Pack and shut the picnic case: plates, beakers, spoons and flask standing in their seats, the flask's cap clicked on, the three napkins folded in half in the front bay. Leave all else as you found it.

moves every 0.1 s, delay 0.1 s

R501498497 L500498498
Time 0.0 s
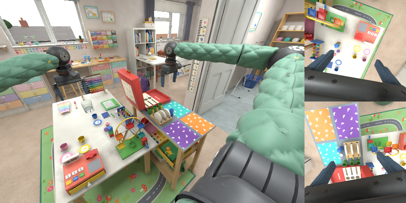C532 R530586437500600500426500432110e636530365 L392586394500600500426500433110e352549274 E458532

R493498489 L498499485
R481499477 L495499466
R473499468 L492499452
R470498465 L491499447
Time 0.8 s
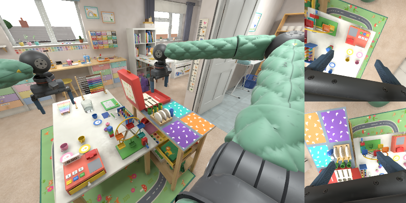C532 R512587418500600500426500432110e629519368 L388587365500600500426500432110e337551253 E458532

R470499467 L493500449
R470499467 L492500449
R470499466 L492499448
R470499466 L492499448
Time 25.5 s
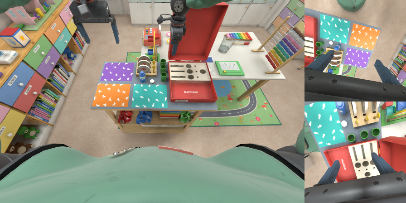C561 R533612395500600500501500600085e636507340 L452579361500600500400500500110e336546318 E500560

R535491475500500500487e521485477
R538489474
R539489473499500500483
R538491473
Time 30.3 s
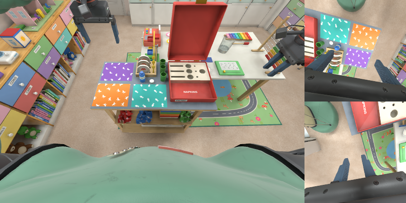C561 R623595336494600500506500600033e697572237 L451579362500600500400500500110e335546319 E500560

R497505502500503503500e499503505
R496506502500502503500e499505505
R495506503500502504500e499504505
R494507504500503504500e499507505
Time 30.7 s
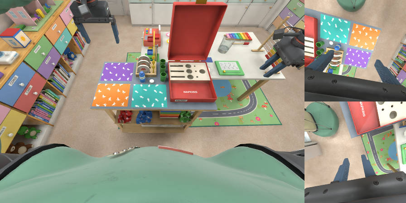C561 R622598338489599500510501600033e696577237 L451579362500600500400500500110e335546319 E500560

R494508505500503504500e498508507
R493508506500502504500e498507509
R492508506500502504500e498508509
R490508506499502505500e498508510
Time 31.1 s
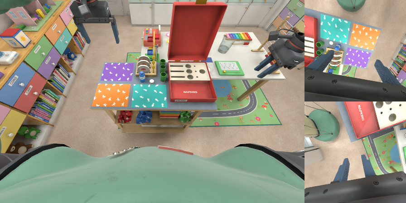C561 R619602341483599500513502599033e694583239 L451579362500600500400500500110e335546319 E500560

R489508507499502505500e497510512
R488508508500502505500e496512512
R487508508500502505500e495514513
R485508509500502505500e495513515
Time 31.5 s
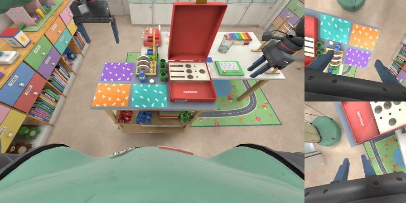C561 R615606344476597500516504599033e693589242 L451579362500600500400500500110e335546319 E500560

R484508510499502505500e494515518
R482507510499501505500e492517521
R481507511500501504500
R480507512500501504500
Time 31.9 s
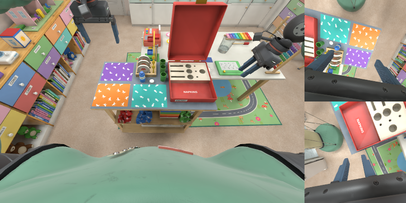C561 R609610349469595499518507598033e690595248 L451579362500600500400500500110e335546319 E500560

R477506513499500505500e489519526
R476505513499500505500e489517527
R475505513499500504500e488517527
R473504513500499504500e487517529
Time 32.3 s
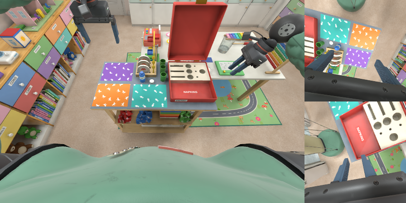C561 R600613355463593498518510598033e687601257 L452579362500600500400500500110e335546319 E500560

R472502514500499504500e487515529
R470502514499499504500e486514531
R469501513499499503500e485512533
R468501513499498503500e485510534
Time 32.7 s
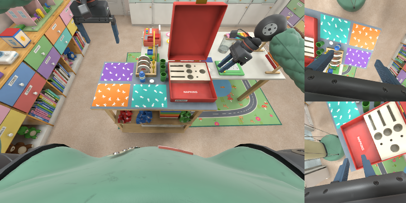C561 R588616361457590496516512598033e682606268 L452579362500600500400500500110e335546319 E500560

R467500513e484508535
R467499513500498502500e484506534
R466498512499498502500e483504536
R466497512499497502500e483502536
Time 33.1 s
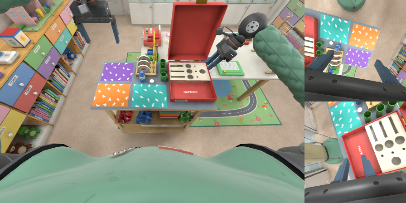C561 R574616367455589493513514598033e677608281 L452579362500600500400500500110e335546319 E500560

R466497511500497501500e482500536
R466496510500497500500e482498536
R465496510e481496537
R466495510500498499500e481494537
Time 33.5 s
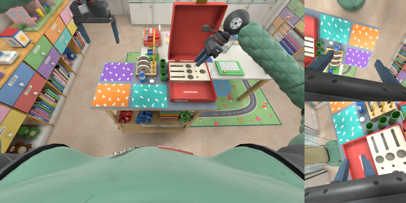C561 R560616372454588490508516598033e671608294 L452579362500600500400500500110e335546318 E500560

R467495508500497499500e481491536
R468495507500497499500e481489534
R469495507500497498500e482488533
R469494506500497497500e481486534
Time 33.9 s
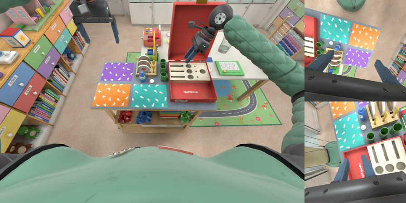C561 R546614376456589488505516599033e664603308 L452579361500600500400500500110e336546318 E500560

R471495505501497497500e481485532
R472495505501498497500e482483530
R474495505501498497500e483482528
R476495504501498496500e483481527
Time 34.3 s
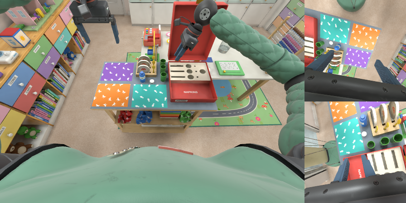C561 R533613379461591486501516599033e657596321 L452579361500600500400500500110e336546318 E500560

R477495503501498496500e481480527
R479496504501498496500e482479525
R481496504502498495500e481479524
R483496503502499495500e482478522
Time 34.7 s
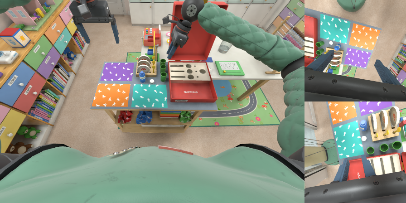C561 R523612381467593486499514599033e651586332 L452579361500600500400500500110e336546318 E500560

R484496503502499495500e484478520
R486497503502499495500e484477519
R487497503502499495500e483479518
R488497504502499495500e483479517
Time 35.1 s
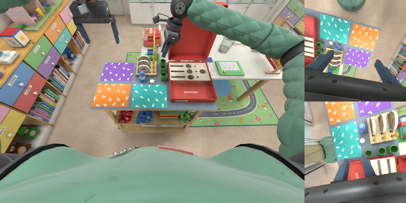C561 R516611383475596488499512599033e645576340 L452579361500600500400500500110e336546318 E500560

R490497504502499495500e485478515
R492497503502500496500e486478513
R494497503502500496500e488479511
R495497503502500495500e487480511
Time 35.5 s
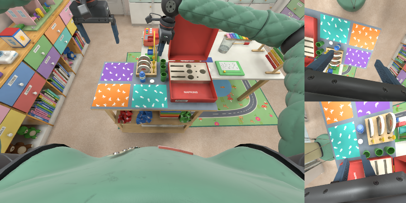C561 R511610385482598491498509600033e639565346 L452579361500600500400500500110e336546318 E500560

R495497504502500495500e486480511
R496497504502500496500e488481509
R497497504502500496500e488485508
R498497503502500496500e488484508
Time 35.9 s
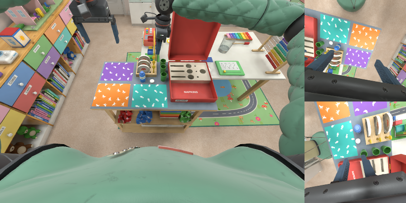C561 R509610387488599493499507600033e635556349 L452578361500600500400500500110e336546318 E500560

R499498503502500496500e489486507
R500498503502501497500e489489506
R500496503502501497500e491486505
R500498502502500497500e491490505
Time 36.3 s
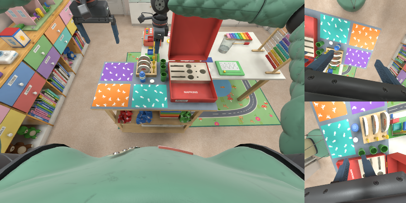C561 R508609389494600496500504600033e632549352 L452579361500600500400500500110e336546318 E500560

R500497502502500498500e492491504
R501497502502500498500e492493504
R501498502501501498500e492495504
R501497501501501498500e492495504
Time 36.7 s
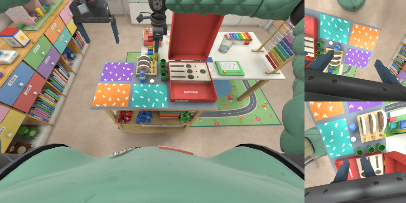C561 R508609390498600499500501600033e629543353 L452579361500600500400500500110e336546318 E500560

R501499500e494498503
R501498500e494500503
hold
R501498499
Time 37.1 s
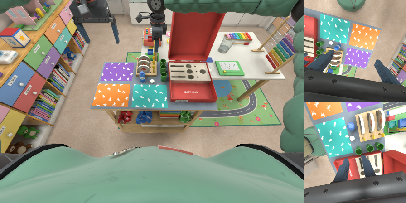C561 R508609391500600500501500600033e628541353 L452579361500600500400500500110e336546318 E500560

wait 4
R502499499
hold
R502499499
hold
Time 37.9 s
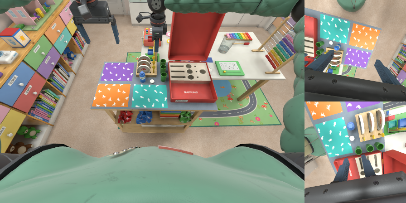C561 R508609391500600500501500600033e628541353 L452579361500600500400500500110e336546318 E500560

hold
R499502503
R496505508
R493509514
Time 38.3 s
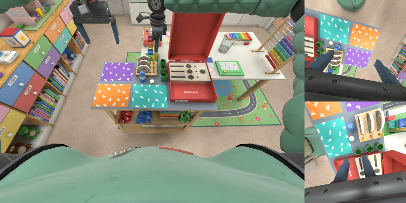C561 R508610392500600500501500600033e628541353 L452579361500600500400500500110e336546318 E500560

R490511520
R487515526501500500500
R485518531e471513514
R484520533e469511514
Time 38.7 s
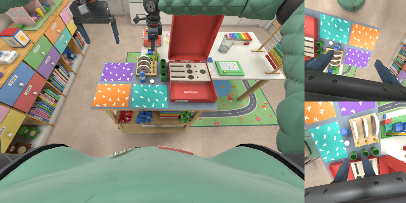C561 R502616402500600500501500600033e621545357 L452579361500600500400500500110e336546318 E500560

R483519533e467515514
R483520533501500500500e467519513
R485521531e467517512
R488520525e470517510
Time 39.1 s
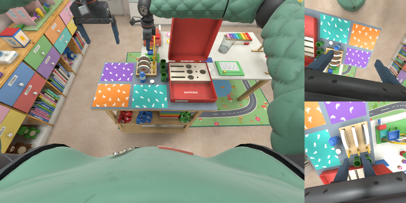C561 R495625417500600500501500600033e610549362 L452579361500600500400500500110e336546318 E500560

R490519519
R492520514501499500500
R493521511
R493521509
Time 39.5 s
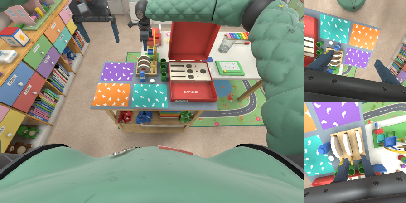C561 R491634425501600500500500600033e601554364 L452578361500600500400500500110e337545318 E500560

R494520508
R496516505e484513503
R498510503e488507502
R500504501e490506502
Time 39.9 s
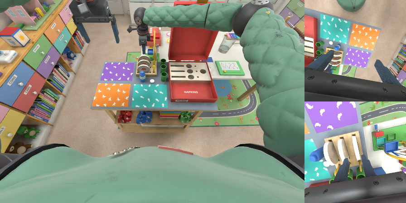C561 R488643428501600500500500600033e596560365 L452578361500600500400500500110e337546318 E500560

hold
hold
hold
R500503500
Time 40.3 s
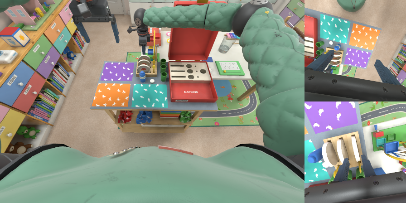C561 R488643429500600500500500600033e595559366 L452578361500600500400500500110e337545318 E500560

R500509500
R500515500
R500518501500501501500
R500519501
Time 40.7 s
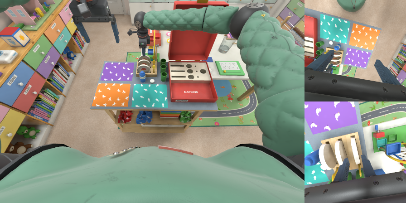C561 R488648429500600500500500600033e594562366 L452578361500600500400500500110e337545318 E500560

R500517500
R500517499500500500500
R500515499e487513501
R501512499e489509501
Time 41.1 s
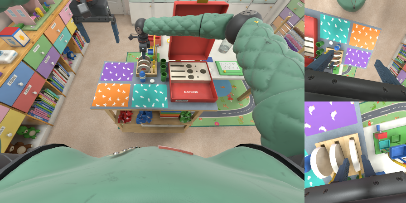C561 R487656430500600500501500600033e593567365 L452578361500600500400500500110e337545318 E500560

R501508499
R501504499
R501500499
hold
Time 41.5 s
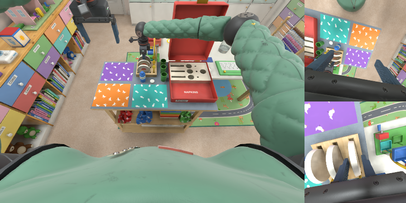C561 R487660430500600500501500600033e592569365 L452578361500600500400500500110e337545318 E500560

hold
R501498499500500500495
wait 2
R500498499500500500495
R500498499500500500495
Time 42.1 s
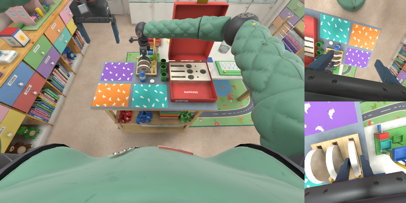C561 R487660430500600500501500600028e592569365 L452578361500600500400500500110e337545318 E500560

R501498499500500500495
R501499499500500500495
R501499499500500500495
R501498498500500500495
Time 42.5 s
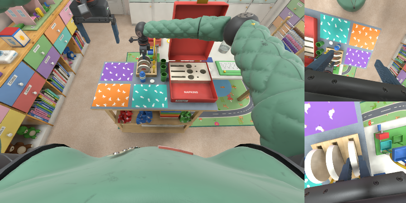C561 R487660430500600500501500600018e592569365 L452578361500600500400500500110e337545318 E500560

R501498499500500500495
R501498499501500500496
hold
R501498499500500500496
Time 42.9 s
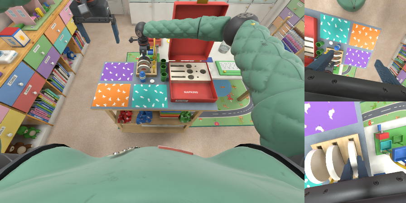C561 R487660430500600500501500600012e592569365 L452578361500600500400500500110e337545318 E500560

hold
hold
hold
R501493498
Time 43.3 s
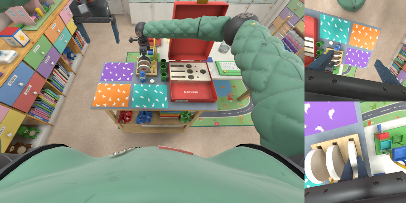C561 R487660430500600500501500600012e592569365 L452578361500600500400500500110e337545318 E500560

R501486498
R501479499
R501475499
R501471499e496489502
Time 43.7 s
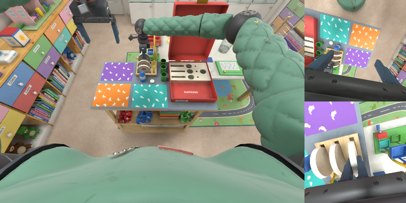C561 R487655429500600500501500600012e593567365 L452578361500600500400500500110e337545318 E500560

R501468499e496488502
R501462499e497486502
R504459498e502484500
R514460493500500501500e512484498
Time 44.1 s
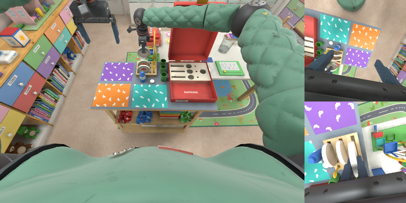C561 R487641429500600500501500600012e594560366 L452579361500600500400500500110e337545318 E500560

R526469487e524488494
R536485482e531497491
R542493481e534500489
R544499481e535502487
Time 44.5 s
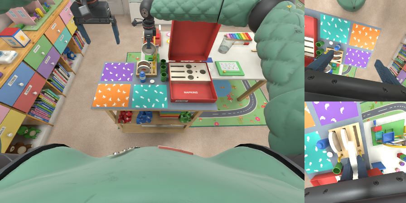C561 R499631424499600500501500600012e606554363 L452579361500600500400500500110e337546318 E500560

R544500484e534503486
R545501489e533503485
R546502495e529503486
R547502498
